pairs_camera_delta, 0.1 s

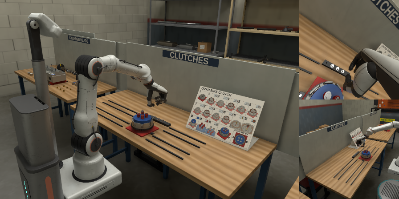R 40 47 1582, -1 94 35, 77 -21 60, 7, tips 25 46 154, 25 88 156, 9 61 105, -14 57 93, -30 55 84. Base. Camera 755, 2 -93 -36

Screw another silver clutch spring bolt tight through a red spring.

position x=+20 y=+22 z=+16 rotation rx=+1.2 ry=-7.8 rz=-3.4 grip=+1 thumb thumb_x=+0 thumb_y=+0 thumb_z=+0 index index_x=+0 index_y=+0 index_z=+0 middle middle_x=+0 middle_y=+0 middle_z=+0 ring ring_x=+0 ring_y=+0 ring_z=-1 little little_x=+0 little_y=+0 little_z=+0 | base forward=+0 left=+0 turn_left=+0.0
